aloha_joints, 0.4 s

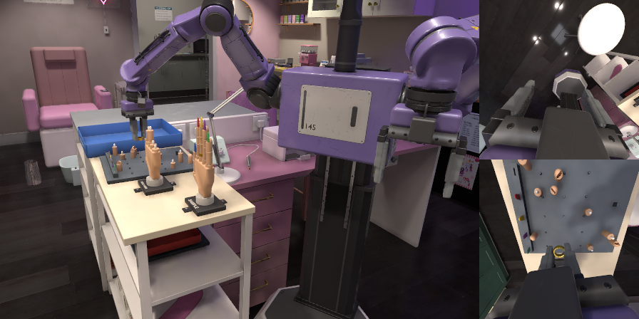R joints 145 10 -64 107 51 -62 48, 295 -603 128, 0 -1 -100, -91 41 -1, 21. L joints 151 36 34 96 -16 -95 60, 505 248 244, 0 0 -100, 0 -100 0, 94. Torso joints 734. Base. Camera 1115 268 475, -81 -47 -35, -51 86 2
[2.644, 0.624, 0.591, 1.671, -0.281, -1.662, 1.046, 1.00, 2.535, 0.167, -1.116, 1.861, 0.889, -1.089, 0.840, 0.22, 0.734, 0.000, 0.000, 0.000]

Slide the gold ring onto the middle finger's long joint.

[2.643, 0.624, 0.591, 1.671, -0.281, -1.661, 1.045, 1.00, 2.624, -0.131, -1.057, 1.931, 0.947, -1.314, 1.170, 0.00, 0.735, 0.000, 0.000, 0.000]
